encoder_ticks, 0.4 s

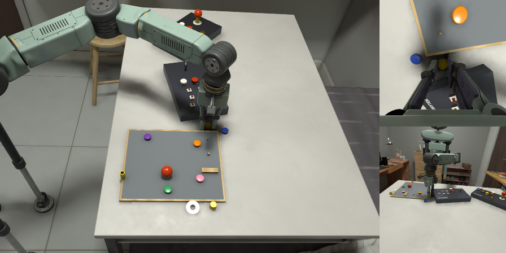R joints -33 100 92 74 80 91 64, 837 -49 21, 0 0 -100, -97 26 0, 20. Torso joints 575. Camera 649 -707 789, 13 64 -76, 99 -11 7
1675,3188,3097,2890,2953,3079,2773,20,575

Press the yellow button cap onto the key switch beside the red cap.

1675,3217,3077,2873,2932,3109,2773,10,575
